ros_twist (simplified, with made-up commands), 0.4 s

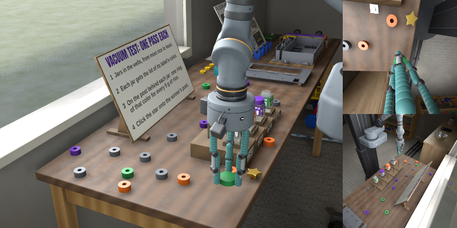R 329 195 73, 1 0 -100, -69 -72 -1, 40. Base. Camera 71 939 590, 43 -80 -42, -89 -46 -4

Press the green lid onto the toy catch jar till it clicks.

twist: {linear: {x: 0.015, y: -0.168, z: 0.157}, angular: {x: 0.00, y: 0.00, z: 0.00}}
gripper: {position: 0.032}
cmd_vel: {linear: {x: 0.000, y: 0.000}, angular: {z: 0.000}}
